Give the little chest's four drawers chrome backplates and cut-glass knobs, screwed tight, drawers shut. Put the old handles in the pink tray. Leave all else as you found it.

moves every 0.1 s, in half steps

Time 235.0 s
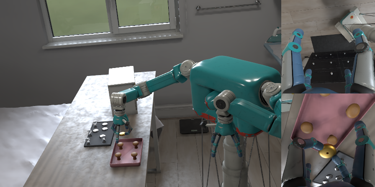C524 R452745654498600499404498527030t500478611i576500622m500521611r425500622e489706722 L568706549501600499441501581126t500573623i573500623m500427623r427500623e634675514

R537542421504468494500
R551544443501472497500
R551536469499480498500
R540524487500488500500
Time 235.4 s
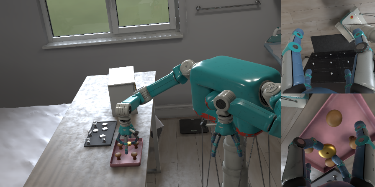C524 R461753643500600501400500509030t500478611i576500622m500521611r425500622e490710711 L569706549501600499441501581126t500573623i573500623m500427623r427500623e634675514

R524512496498494501500
hold
hold
hold
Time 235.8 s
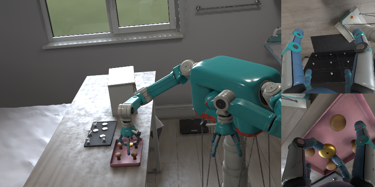C524 R462754643500600500400500507030t500478611i576500622m500521611r425500622e491712712 L568706549501600499441501581126t500573623i573500623m500427623r427500623e634675514

R506508500
R504516501
R504528499
R504534499502500499500
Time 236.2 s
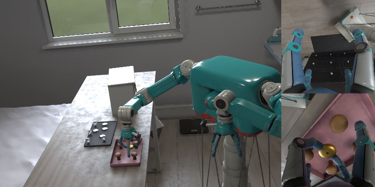C524 R462759643500600500400500507030t500478611i576500622m500521611r425500622e491713712 L568706549501600499441501581126t500573623i573500623m500427623r427500623e634675514

R504532501
R504526501500500500500
R504524501
R506520500
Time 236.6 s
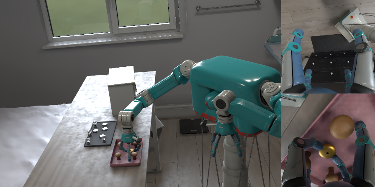C524 R462765643500600500400500507030t500478611i576500622m500521611r425500622e493715711 L568706549501600499441501581126t500573623i573500623m500427623r427500623e634675514

R506514498
R506510498
R504510501
hold
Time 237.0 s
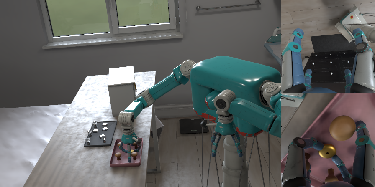C524 R462766643500600500400500507030t500478611i576500622m500521611r424500622e493716711 L569706549501600499441501581126t500573623i573500623m500427623r427500623e634675514

hold
R504500501500500500500
hold
hold
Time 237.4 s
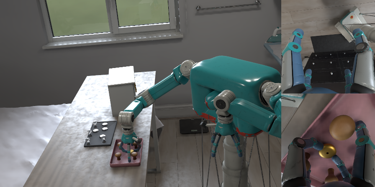C524 R462765643500600499400500507030t500478611i576500622m500521611r424500622e493716712 L568706549501600499441501581126t500573623i573500623m500427623r427500623e634675514

hold
hold
R505500503
hold
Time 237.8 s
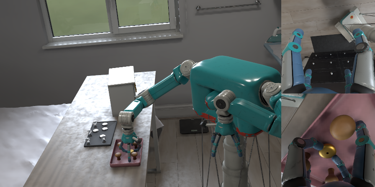C524 R462765643500600499400500507030t500478611i577500622m500521611r425500622e493716712 L569706549501600499441501581126t500573623i573500623m500427623r427500623e634675514

hold
hold
Rt500510494m500484490
Rt500503498m500494497
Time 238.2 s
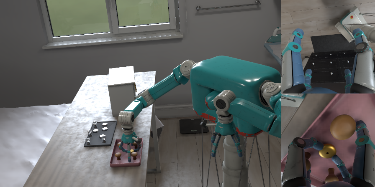C524 R462765643500600500400500507030t500478611i577500622m500521611r425500622e493716712 L569706549501600499441501581126t500573623i573500623m500427623r427500623e634675514

Rt500499500i499500500m500501500
Rt500498500i499500500m500502500
Rt500496500i499500500m500504500
Rt500495500i500500501m500505500
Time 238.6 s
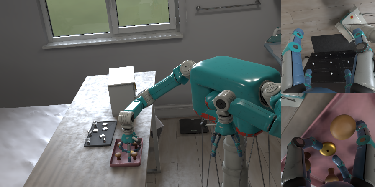C524 R462765643500600500400500507035t500475611i577500621m500523611r425500622e493716712 L569706549501600499441501581126t500573623i573500623m500427623r427500623e634675514

Rt500494500i505500497m500507500r491500495
Rt500496500i511500494r489500494
Ri519500486r480500487
Ri515500490
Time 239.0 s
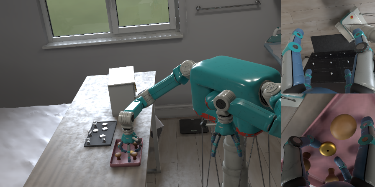C524 R462766643500600500400500507045t500471611i589500614m500529611r411500614e493716712 L568706549501600499441501581126t500573623i573500623m500427623r427500623e634675514

R506498498i510500492r490500493
R506496498i504500497r495500496
R506492498502500499500
R506478498i502500498
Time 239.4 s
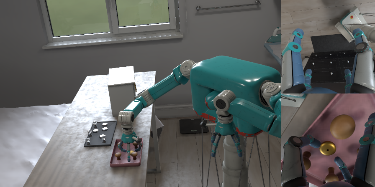C524 R462765643500600500400500507046t500470611i595500610m500529611r404500609e493716712 L568706549501600499441501581126t500573623i573500623m500427623r427500623e634675514

R506464498i501500499
R506466498
R505476503500502500500i501500499
R509484516499508503500
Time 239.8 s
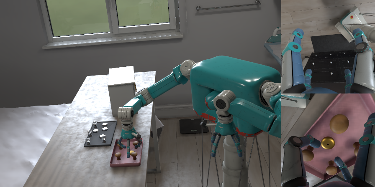C524 R462758643500600500400500508046t500470611i595500610m500529611r404500608e492713711 L568706549501600499441501581126t500573623i573500623m500427623r427500623e634675514

R516486535497514503500
R523484564496524508500
R525478591495534510500m500501500
R522476613490542514500
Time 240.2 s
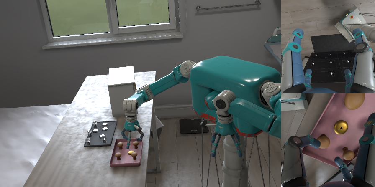C524 R465755656494600498403495525046t500470611i595500610m500529611r404500608e494714726 L568706549501600499441501581126t500573623i573500623m500427623r427500623e634675514

R517476625487546517500
R511476631481548519500
R505480631475548519500t500499500
R502484621472544517500e583464614
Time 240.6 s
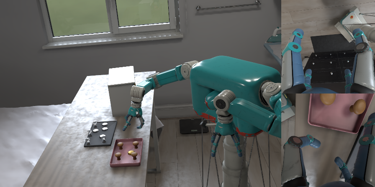C524 R466749687476596486422490561047t500470611i595500610m500530612r404500608e509709757 L568706549501600499441501581126t500573623i573500623m500427623r427500623e634675514

R502488609470540516500e592486588
R502490602465540516500e610538561
R507494605457544516500e629566542
R510494602451546516500m500501500
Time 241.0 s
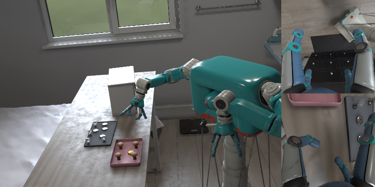C524 R465746706461588472442500581047t500470611i595500610m500530612r404500608e538711776 L568706549502600499441501581126t500573623i573500623m500427623r427500623e634675514

R517496591446544515500
R522498575442542515500
R530498560441540513500
R538500545439538512500t500499501
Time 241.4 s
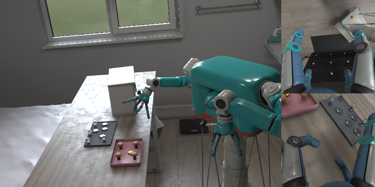C524 R468744723441567455468532589048t500469611i595500610m500531612r404500608e571723774 L568706549501600499441501581126t500573623i573500623m500427623r427500623e634675514

R545500534438534510500
R550498526436532510500
R557498519436532510500
R562496516436534510500m500501501
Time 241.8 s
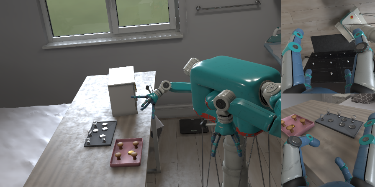C524 R478742729424538448486569571049t500469612i595500610m500531612r404500608e595731759 L568706549501600499441501581126t500573623i573500623m500427623r427500623e634675514

R565490519436534510500
R560484531439534512500
R550478551442536510500
R533472576451536510500t500499501
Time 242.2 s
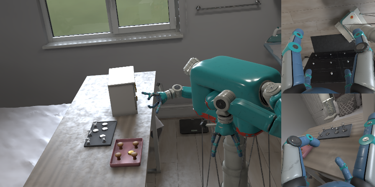C524 R490736738407507463494594533050t500469612i595500610m500532612r404500608e612736737 L569706549501600499441501581126t500573623i573500623m500427623r427500623e634675514

R513468599460534507500
R495466613472532503500
R478466621479528500500
R471468617485524499500
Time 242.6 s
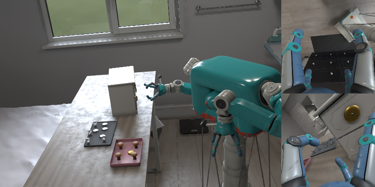C524 R488729760402500481497599516051t500468613i595500610m500532612r404500608e610736739 L569706549501600499441501581126t500573623i573500623m500427623r427500623e634675514

R469472607491520499500
R475478586495516497500
R481486559495512497500
R492494534497508499500
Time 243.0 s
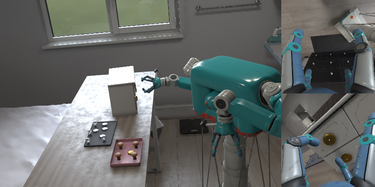C524 R481723779400500494500599510051t500468613i595500610m500532612r404500608e604732752 L568706549501600499441501581126t500573623i573500623m500427623r427500623e634675514

R501500515
hold
hold
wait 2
R498504501t500501499m500498499
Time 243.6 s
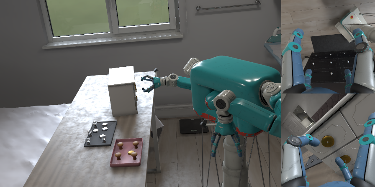C524 R481723780400500495500599511051t500468613i595500610m500532612r404500608e604732753 L569706549501600499441501581126t500573623i573500623m500427623r427500623e634675514

R487504500t500504498i500500499m500495498r501500501
R477504499t500501499i501500499m500498499r501500500
R470504499t500504498i500500499m500495498r501500501
R472504499t500499500i503500497m500501500r499500499
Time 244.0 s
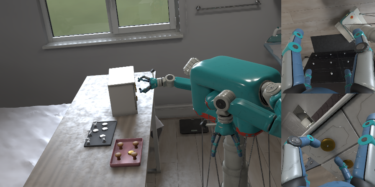C524 R474723779400500494500599511044t500471611i593500611m500528611r406500610e600732756 L568706549501600499441501581126t500573623i573500623m500427623r427500623e634675514

R477502499
R485502501t500499500i502500498r498500498
R490504501
R490504501
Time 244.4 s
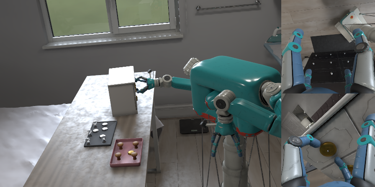C524 R470723779400500494500599511047t500470611i592500612m500530611r405500610e597731759 L569706549501600499441501581126t500573623i573500623m500427623r427500623e634675514

R490504503i502500498r498500498
R495502504i502500498
R498502501i502500498
Rt500499501
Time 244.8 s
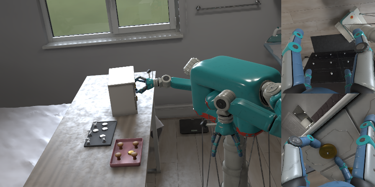C524 R469723779400500495499599511046t500471610i590500613m500530611r406500610e595731760 L569706549501600499441501581126t500573623i573500623m500427623r427500623e634675514

R498504501i503500497
Ri505500496
hold
Rt500502501i506500494m500496500r498500498
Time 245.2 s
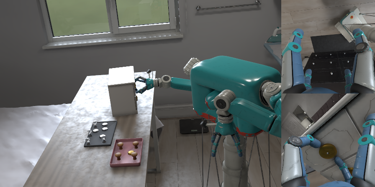C524 R469723779400500495499599511046t500470611i594500611m500530611r406500610e595731759 L569706549501600499441501581126t500573623i573500623m500427623r427500623e634675514

Rt500510500i504500496m500488500
Ri502500498
Rt500506500m500492500
Rt500499500m500499500
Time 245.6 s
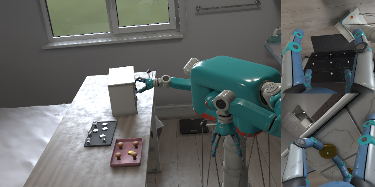C524 R469723779400500495500599511032t500477612i593500611m500522612r406500611e595731760 L569706549501600499441501581126t500573623i573500623m500427623r427500623e634675514

Rt500504497i501500499m500492495r499500499
Rt500509494i499500501m500485490r502500501
Rt500513492i496500503m500481487r504500503
Ri494500504r505500504
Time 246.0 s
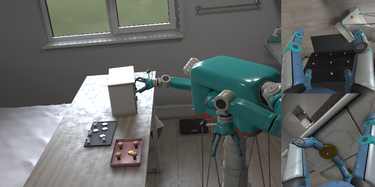C524 R468723779400500495500599511031t500477611i593500612m500522611r411500615e595731760 L569706549501600499441501581126t500573623i573500623m500427623r427500623e634675514

R505504503i493500505m500480487r504500503
R509502503t500513492i495500504r502500502
R516502503i495500504r502500501
R520502502i494500504m500481488
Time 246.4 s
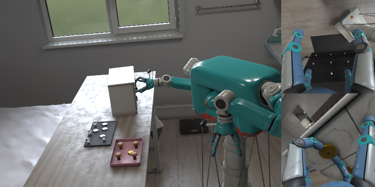C524 R470723779400500495500599510031t500477611i588500615m500521610r415500617e596731760 L568706549501600499441501581126t500573623i573500623m500427623r427500623e634675514

R522502503
R527502506i496500503r503500502
R538504507i495500503r505500503
R544504507
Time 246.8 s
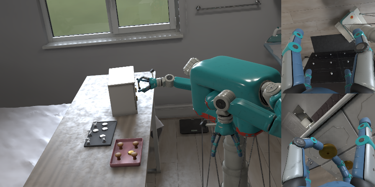C524 R476723780400501495500599511031t500478611i583500619m500522611r418500619e600731756 L568706549501600499441501581126t500573623i573500623m500427623r427500623e634675514

R542504507i499500501r502500501
R533504506i499500500r501500501
R520504504
Ri500500499
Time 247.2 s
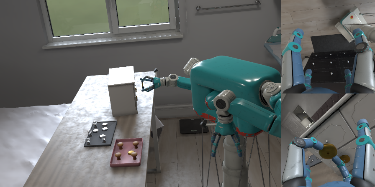C524 R481724780400501495500599511031t500478611i580500620m500522611r419500620e604732752 L568706549501600499441501581126t500573623i573500623m500427623r427500623e634675514

Ri498500501r497500498
R505502503i496500502
hold
hold
R505504503
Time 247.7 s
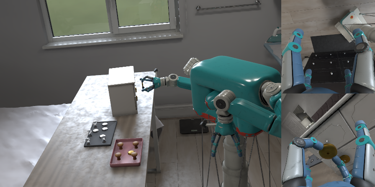C524 R481724780400501495500599511031t500478611i577500621m500522611r418500620e604732752 L568706549501600499441501581126t500573623i573500623m500427623r427500623e634675514

R506504504
hold
hold
hold
R511506488502496499500
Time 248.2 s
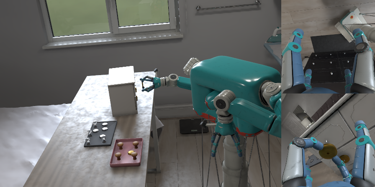C524 R481724781400501495500599511031t500478611i577500622m500522611r418500620e604732752 L568706549501600499441501581126t500573623i573500623m500427623r427500623e634675514

R519512469506492500500
R531518441512486498500
R541524419516480499500
R548530402524472496500
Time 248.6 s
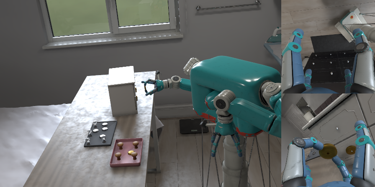C524 R485726771401502487500598517031t500478611i577500622m500522611r418500620e608733745 L568706549501600499441501581126t500573623i573500623m500427623r427500623e634675514

R547534392530466496500
R538536395539460496500
R522538405545458496500
R502536423551456496500
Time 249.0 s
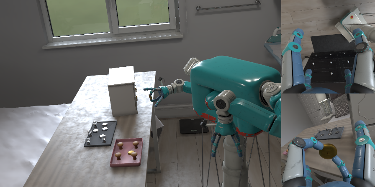C524 R493733748407512464495591541031t500478611i577500622m500522611r418500619e614732741 L569706549501600499441501581126t500573623i573500623m500427623r427500623e634675514

R483530440554454497500
R464522455556456497500
R453518465558458498500
R443510468559460500500
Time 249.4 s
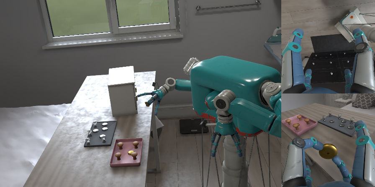C524 R485740734426536444476564573031t500478611i577500622m500522611r418500619e602728758 L569706549501600499441501581126t500573623i573500623m500427623r427500623e634675514

R438504465559462502500
R439500455561464501500e334480573
R442498443561464501500
R447496427561464501500
